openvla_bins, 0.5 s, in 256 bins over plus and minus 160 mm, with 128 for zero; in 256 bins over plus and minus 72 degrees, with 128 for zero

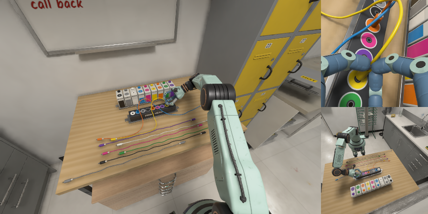R 29 -38 842, -80 53 28, -24 -71 66, 3, tips 0 -14 133, 4 2 134, -8 6 132. Base. Camera 647, 0 -72 -70

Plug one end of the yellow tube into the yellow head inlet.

132 127 129 125 130 125 0 128 129 127 127 127 128 129 128 128 128 128 128
